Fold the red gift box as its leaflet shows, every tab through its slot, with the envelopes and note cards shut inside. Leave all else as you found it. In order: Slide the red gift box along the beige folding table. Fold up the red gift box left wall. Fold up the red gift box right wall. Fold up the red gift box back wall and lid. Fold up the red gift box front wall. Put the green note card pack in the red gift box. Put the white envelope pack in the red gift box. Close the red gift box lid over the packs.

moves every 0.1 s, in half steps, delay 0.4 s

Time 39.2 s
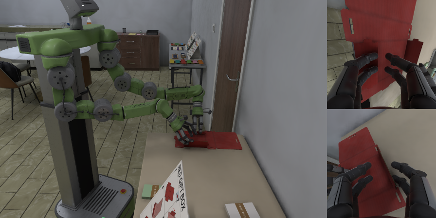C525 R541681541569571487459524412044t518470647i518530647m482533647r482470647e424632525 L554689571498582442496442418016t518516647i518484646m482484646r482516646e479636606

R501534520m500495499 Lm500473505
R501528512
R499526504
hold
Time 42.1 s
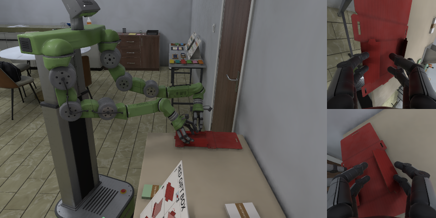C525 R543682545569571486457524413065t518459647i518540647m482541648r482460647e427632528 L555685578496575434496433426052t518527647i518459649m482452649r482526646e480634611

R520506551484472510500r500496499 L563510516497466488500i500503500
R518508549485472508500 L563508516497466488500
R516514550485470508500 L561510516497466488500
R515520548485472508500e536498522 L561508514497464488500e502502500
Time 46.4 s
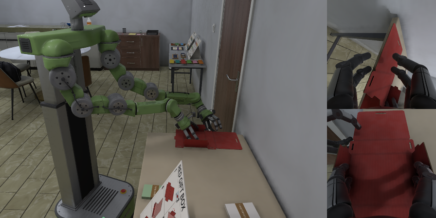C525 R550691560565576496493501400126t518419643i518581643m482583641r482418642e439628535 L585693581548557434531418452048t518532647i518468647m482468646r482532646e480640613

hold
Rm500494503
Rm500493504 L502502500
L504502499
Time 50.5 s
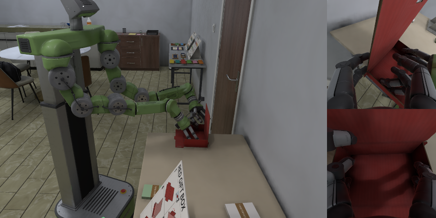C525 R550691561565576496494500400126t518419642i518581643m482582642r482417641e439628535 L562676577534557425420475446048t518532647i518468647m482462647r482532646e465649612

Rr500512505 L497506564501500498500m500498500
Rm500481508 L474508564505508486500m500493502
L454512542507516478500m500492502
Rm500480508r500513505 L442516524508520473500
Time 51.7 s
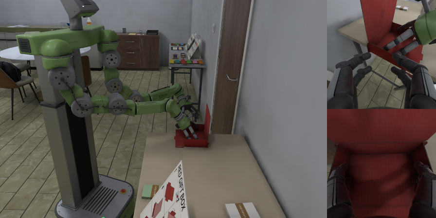C525 R550691561565576496494500400126t518419642i518581643m482582642r482417641e440628535 L546682596536553423410498456048t518532647i518468647m482469647r482532646e454654617

Rr500516507 L486558477503504522500
L500548475502500524500
Rm500478508r500517507 L503524485501500514500
Rm500477508 L501508496
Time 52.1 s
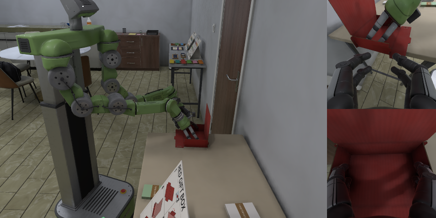C525 R550691561565576496494500400126t518419642i518581643m482582642r482417641e440628535 L534688598533553421406512469048t518532647i518468647m482469647r482532646e444658616

hold
Rr500518507
hold
Rr500519507
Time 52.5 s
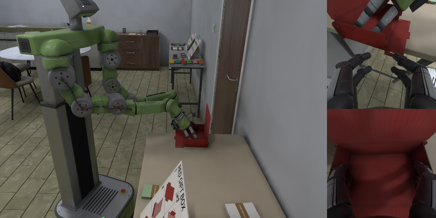C525 R550691561565576496494500400126t518419642i518581643m482582642r482417641e440628535 L533696595525557422405500470048t518532647i518468647m482469647r482532646e446658615

Rr500519508 L504502499
Rm500476509
Rr500520508
hold
Rm500475509
Rr500520507 L503502495
Rr500521507 L502502483
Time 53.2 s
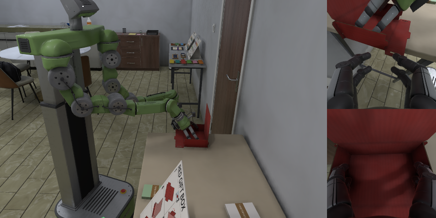C525 R550691561565576496494500400126t518419642i518581643m482582642r482417642e440628535 L533696595525557422405500470048t518532647i518468647m482469647r482532646e446658615

Rm500474508 L499502469
L497502462
L497500462
R495536495r500521508 L497488472500500498500
R495536495m500474509 L495476481499500496500
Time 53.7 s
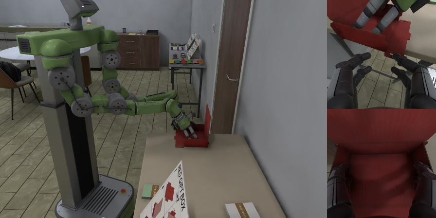C525 R550691561565576496494500400126t518419642i518581643m482583642r482418642e440628535 L533696593525557422405500470048t518532647i518468647m482469647r482532646e446658615

L496466484499502488500
Rt500498499 L496464484499506478500i500506500
Rt500497499 L501462485499506471500i500509500
Rt500496498 L505462485499506467500i500511499
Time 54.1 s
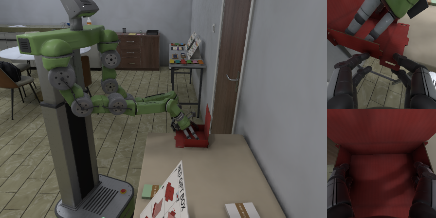C525 R550691561565576496494500400126t518420643i518581643m482582642r482419642e440628535 L532694587526557422405501469053t518532647i518464647m482469647r482532646e443659612

Rt500495498m500477507r500517506 L509464486498506466500i500513499
Rt500494498m500478507 L512468489500506467500i500510499r500499500
Rt500495498r500517506 L517472492501504471500i500501500
Rm500480507r500516506 L521478493501502477500i500496500r500497500
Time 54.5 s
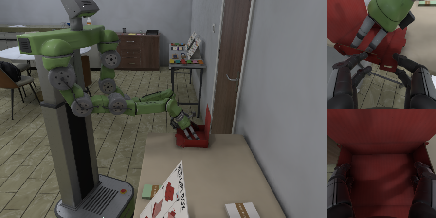C525 R550690561565576496494500400126t518422644i518581643m482579644r482421644e440628535 L531687585534552422406516469055t518532647i518461647m482469647r482532647e438660610

Rt500496497m500480506 L523486494r500496500
Rm500481506 L522492497r500495500
L518498498r500494500
Rt500496498m500482506r500515505 L518500498r500493500
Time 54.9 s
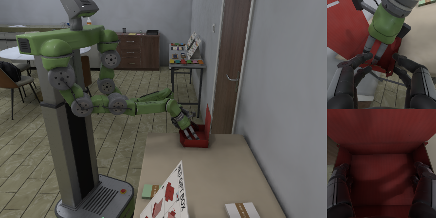C525 R550690561565576496494500400126t518419643i518581643m482578644r482421643e440628535 L534680583542544421411537473044t518532647i518472646m482469647r482535647e435661609

L518500498r500493499
Rm500483505r500514505 L518500498r500493499
Rm500484505 L520502497r500490499
L519502495r500487499
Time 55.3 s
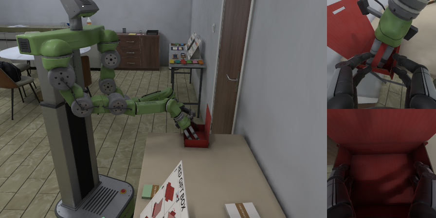C525 R550690560565576496494500400126t518419642i518581643m482578644r482420643e440628535 L538678583543542421412539473048t518532647i518468646m482469647r482535647e437660610

Rm500485505r500513505 L516502496r500485499
Lr500483498
Rm500486505r500512504 Lr500481498
Rr500511504 Lr500480498
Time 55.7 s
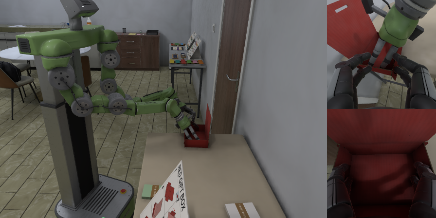C525 R551690561565575496493500400126t518419642i518581643m482579643r482421643e440628535 L540678583543543420412539473048t518532647i518468646m482469647r482540647e440660611

Rm500487505 Lr500479498
Rr500510504 L511502495r500478497
Rm500488505 L515502494r500476497
Rr500509504 L515502494r500476497
Rm500489505 Lr500475497
Rt499495498m500490504r500507503 Lr500476496
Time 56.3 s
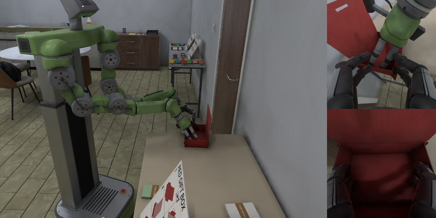C525 R551690561566575495492500400126t519419642i518581643m482579643r482421643e440628535 L541678583543543421412538473048t518532647i518468646m482469647r482539647e441659611

Rr500506503 Lr500476496
Rm500491503r500505502 Lr500477496
Rm500492503
Rm500493503r500504502 L511498495r500477496
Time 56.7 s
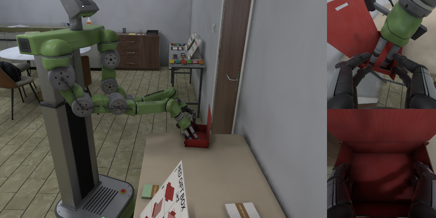C525 R551690560566575495492500400126t519419643i518581643m482578644r482422644e440628535 L542679583542544421411538474048t518532647i518468646m482469647r482535647e442659611

Rr500503501 L515498494r500478495
Rt500494497m500494503 L515498494
Rr500502501 Lr500478495
Rm500495502r500501500
